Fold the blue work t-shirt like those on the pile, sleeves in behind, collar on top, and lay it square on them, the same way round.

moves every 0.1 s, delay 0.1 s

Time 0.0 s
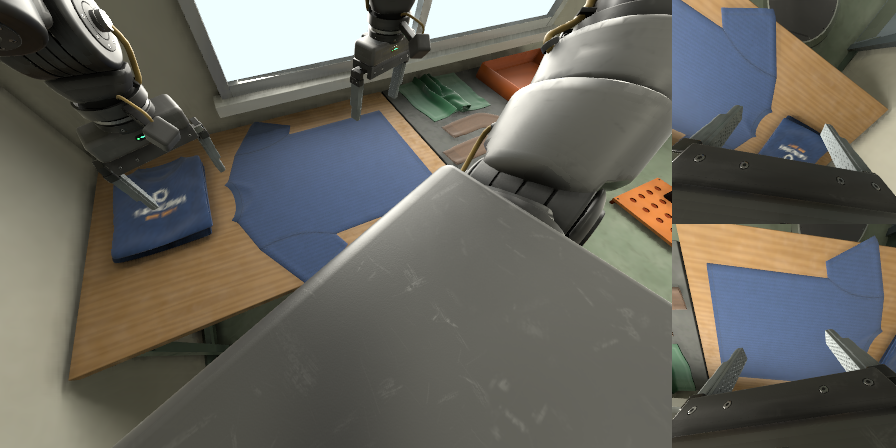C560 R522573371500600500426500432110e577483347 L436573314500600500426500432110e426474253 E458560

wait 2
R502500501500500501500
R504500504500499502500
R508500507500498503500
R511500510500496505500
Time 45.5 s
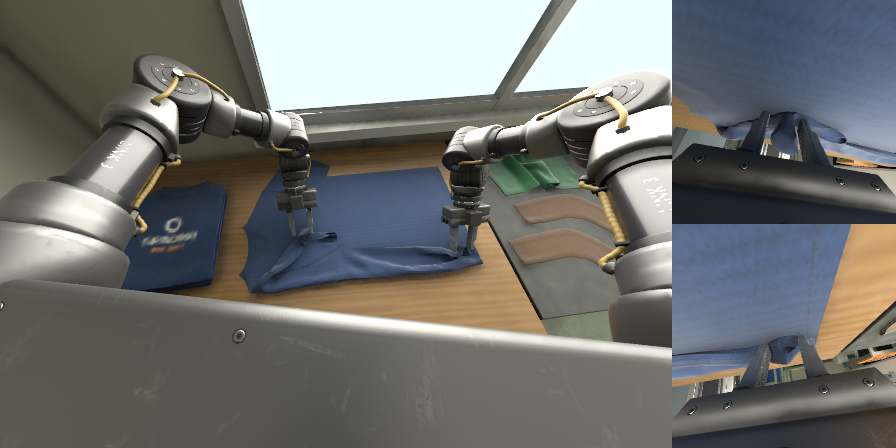C560 R591647317509575435599500513039e599548322 L475647329509575435599500513040e432552340 E506560

R498500519504500500500 L498500517504500500500
R497500521504500501500 L498500520505500500500
R498500521504500501504 L497500520504500501504
R498500521504500500500 L497500520504500501500
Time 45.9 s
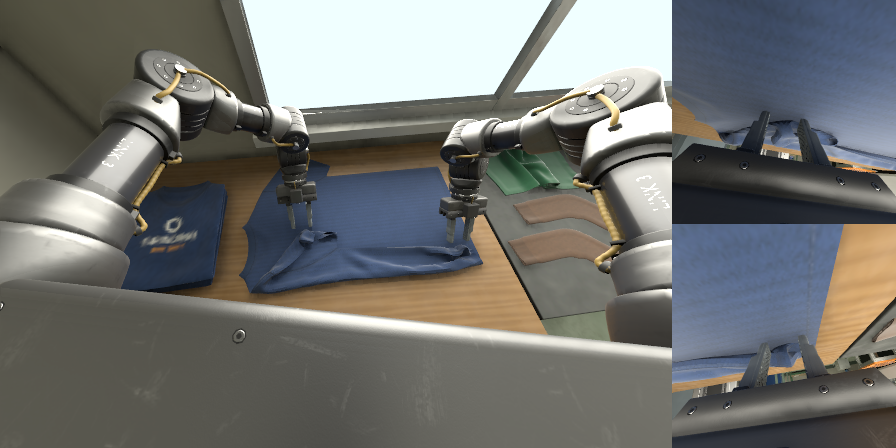C560 R591647325508579439599500513039e596547323 L474647336509579439599500514040e434550341 E506560

R498500520504500500500 L498499518504500501500
R498500517504500500500 L498500516504500500500e504502501
R498500515 L498500514e504504499
R499500511502500500500 L498500509502500500500e503505501
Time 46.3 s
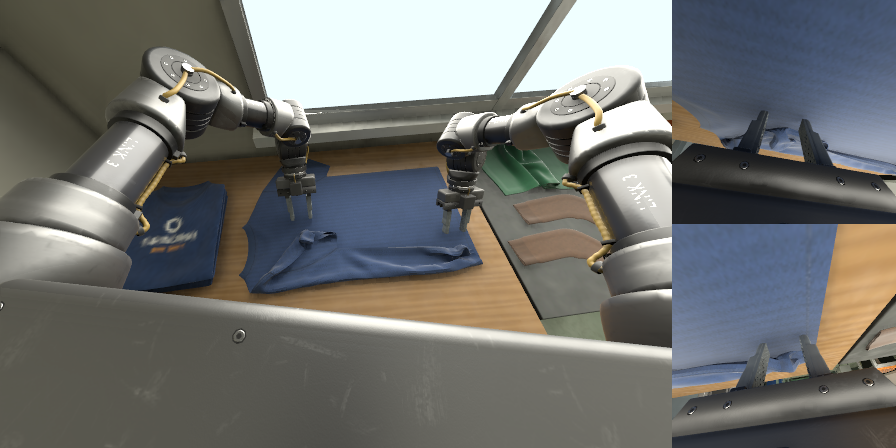C560 R590647332508582443599500513043e592548325 L473647343508582443599500514044e437550341 E506560

R499501507 L499500506e502503501
R499500504 L500500503e501502501
hold
hold
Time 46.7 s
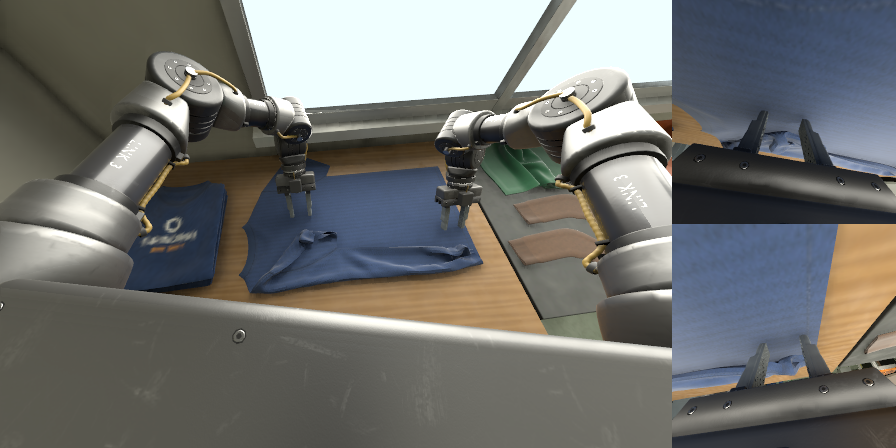C560 R589647335508582444599500513043e590549325 L473647345508582444599500513044e437551341 E506560

hold
hold
R501497497502500501500 L500497498502500501500
R501494495504500501495 L501493495504500501490
R502488492508500501500 L502487491507500501500
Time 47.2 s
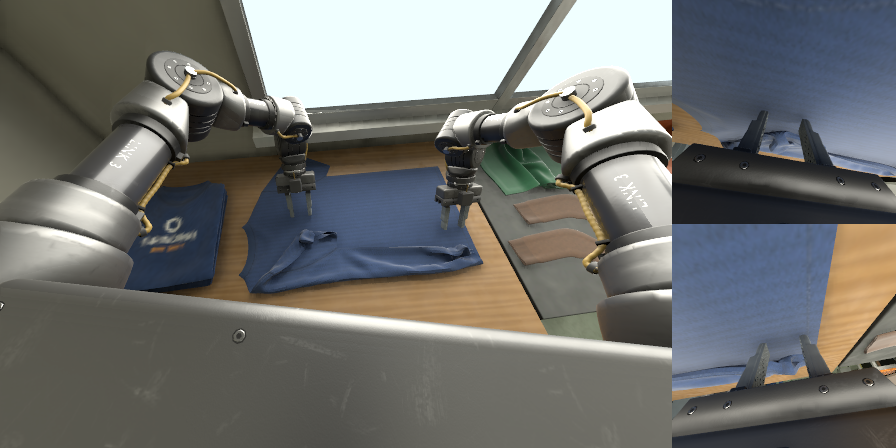C560 R589647334508583444599500513043e591548325 L473647345508583444599500513044e437551340 E506560

R502485488510500501490 L503483487510500501484
R503483485512500502500 L503481484512500502500
R502484484513500502496e550481474 L504481483514500502494
R503486484514500502500e549487471 L504484481514500502500
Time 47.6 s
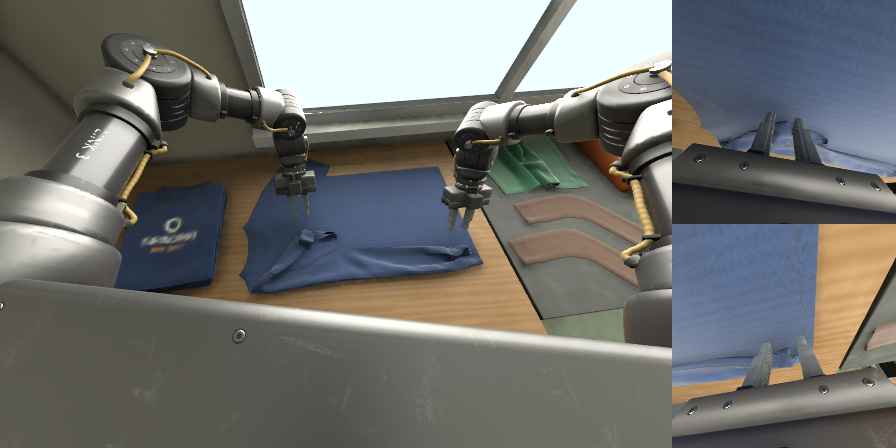C560 R590642331506589455599500514033e606539319 L474641341506589455599500513025e427544340 E506560

R504490484515500502500e545489470 L504488481514500501496
R504495481514500502500 L504494478513500501500
R503499479513500502495 L505499476513500501495
R504502476513500502500e535504470 L505502472514500502500
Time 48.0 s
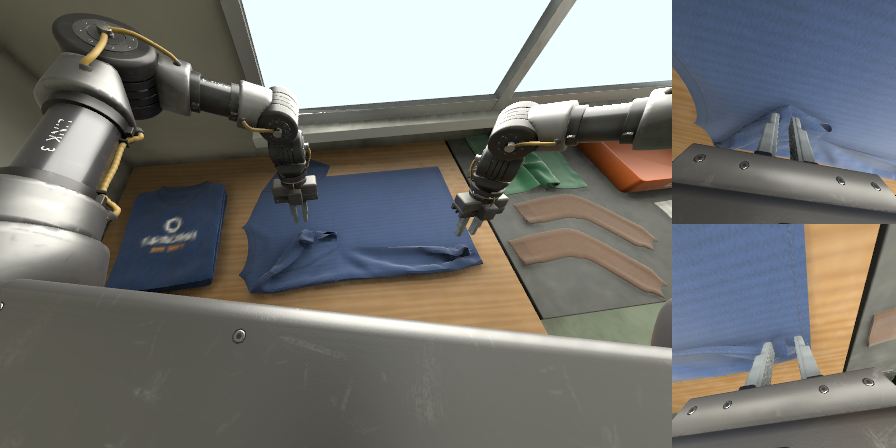C560 R592638324504596473599500514029e623534308 L475636334504596472599500514015e421539339 E506560

R505503475514500502500e537511466 L506503471514500502500
R506504474514500502500 L507504470514500502500
R505505476514500502500 L506505471513500502497
R503505481512500502500 L504505476512501501500
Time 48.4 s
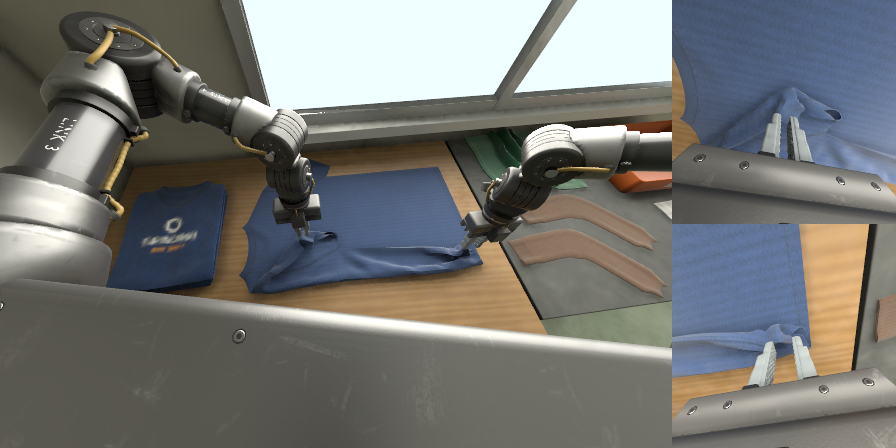C560 R593639315502600491599499514024e637537296 L478638323501600491599500514010e425539340 E506560

R502506486511500502500e520515474 L502506482511501501500
R501508492509500502500e516518480 L501510489509500501500
R501511496508500501500e512518484 L501513493507500502500
R500514498506500501500e506517489 L501516497506500501500
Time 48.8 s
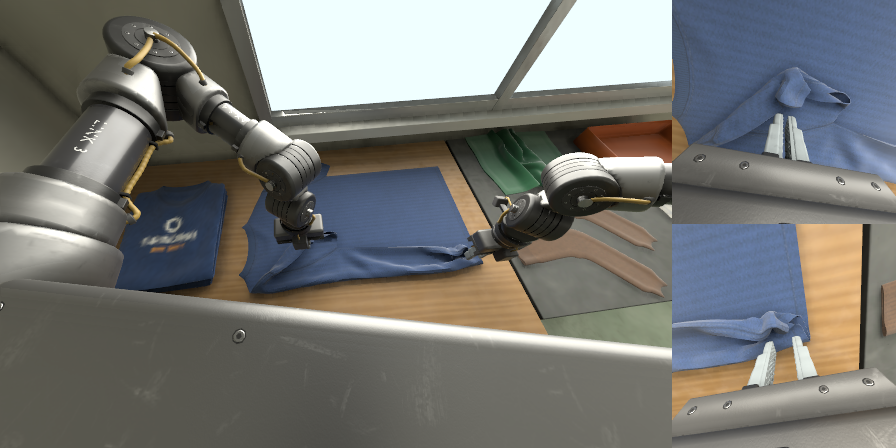C560 R595641309499600506599500514024e645542286 L479640315500600506599500513005e436541341 E506560

R500516498505500501500e504515491 L500518497506500501500
R500514499504500501500e503513492 L499516498505500501500
R500510500503500500500 L500512499
R500506501502500500500 L500506502502500500500
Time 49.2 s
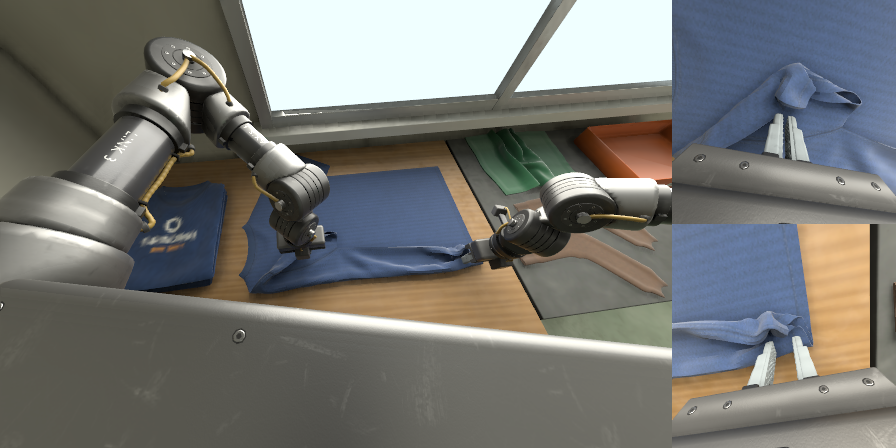C560 R595647308498599513599500514024e647548283 L479646314498599513599500513005e443547340 E506560

R499503504 L499503506
R499501509 L497501512
R498500513 L496501517
R498500516 L496500521
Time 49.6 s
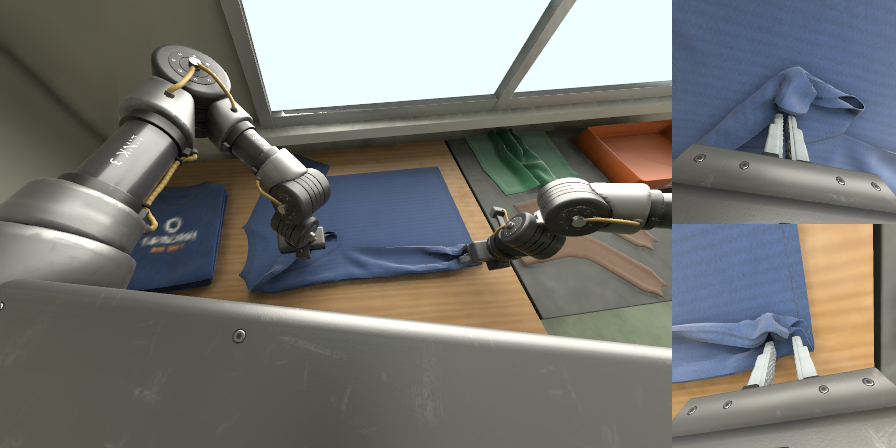C560 R594649310498599515599500514024e647549283 L479648316498599515599500513005e442549341 E506560

R498500518 L495500524
R499500518 L496500524
R499500517 L495500523
R499500516 L495500523499500500500
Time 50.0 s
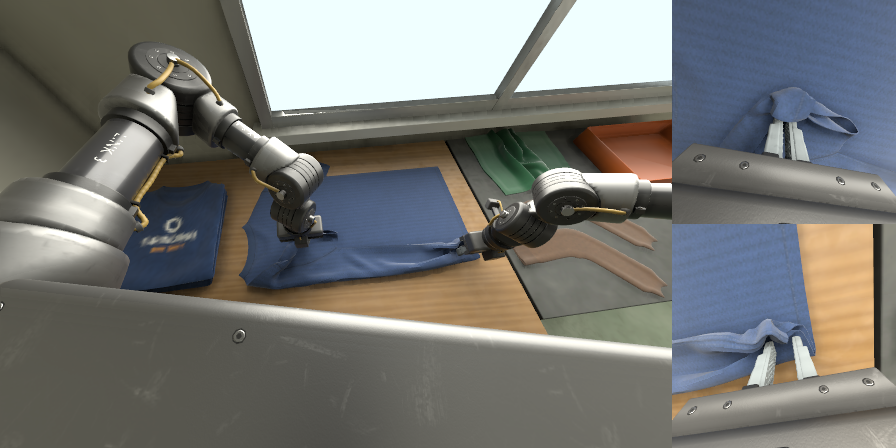C560 R594649316498599515599500514024e645549286 L477648325498599515599500513005e434548341 E506560

R498500517499500500500 L494500523e484495500
R498500518498500500500 L493500525498500499500e482494498
R498500519497500500500 L492500526497500499500
R498500519496500499500 L491501526496500499500
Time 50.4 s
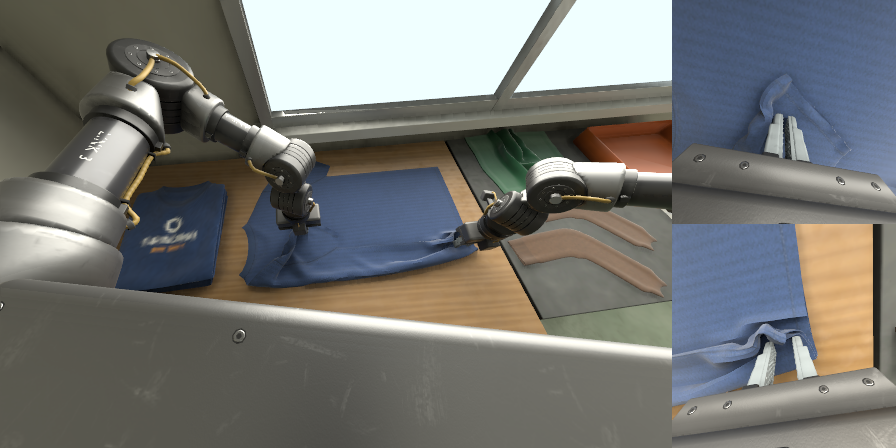C560 R593649323498599513599500514024e642549290 L475649334498599514599500513005e428546341 E506560

R499500519496500499500 L491500525496500500500
R499500517496500499500 L492501523496500500500
R499500514496500500500 L493500520496500499500
R499500511497500500500 L495500514497500499500
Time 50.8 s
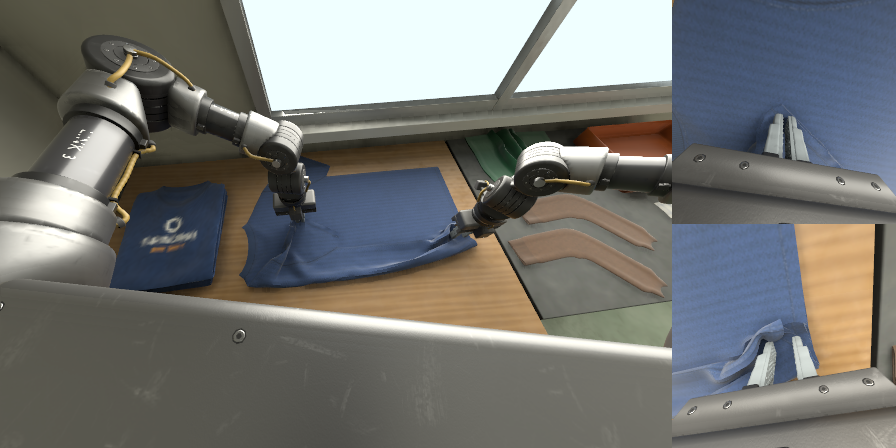C560 R593649330499600508599500514024e637548296 L472649343499600508599500513005e422545340 E506560

R499500507 L496500509
L498500504
R500500501
hold
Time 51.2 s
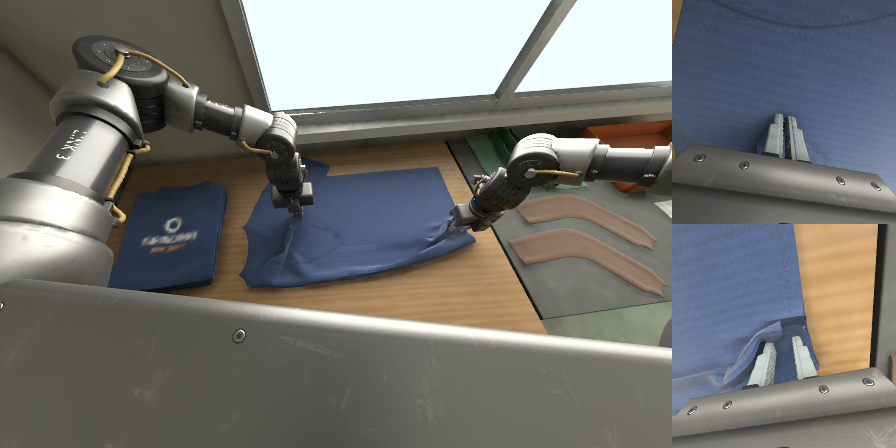C560 R593649333499600505599500514024e635548298 L470649347500600505599500513005e420545339 E506560

hold
hold
hold
R500501499498500499500e497496504 L500500500
R500501499497500499500
